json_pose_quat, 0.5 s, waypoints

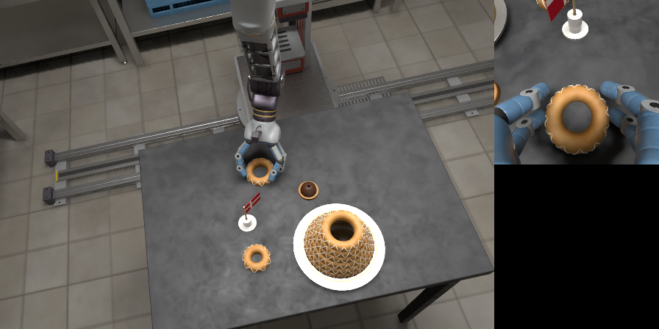R 655 -215 26, 59 -26 -76, -41 -91 0, 57, tips 18 -38 146, 18 35 146, -18 46 146, -18 -46 146. Camera 1222 -245 1075, -49 0 -87, 18 98 -10
{"arm": {"position": [0.655, -0.215, 0.026], "rotation": [0.071, 0.919, -0.195, 0.337], "gripper": 0.057, "thumb": [0.018, -0.038, 0.146], "index": [0.018, 0.035, 0.146], "middle": [-0.018, 0.046, 0.146], "ring": [-0.018, -0.046, 0.146]}}

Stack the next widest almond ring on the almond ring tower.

{"arm": {"position": [0.657, -0.213, 0.039], "rotation": [0.070, 0.919, -0.193, 0.336], "gripper": 0.063, "thumb": [0.018, -0.040, 0.146], "index": [0.018, 0.040, 0.147], "middle": [-0.018, 0.026, 0.146], "ring": [-0.018, -0.027, 0.146]}}
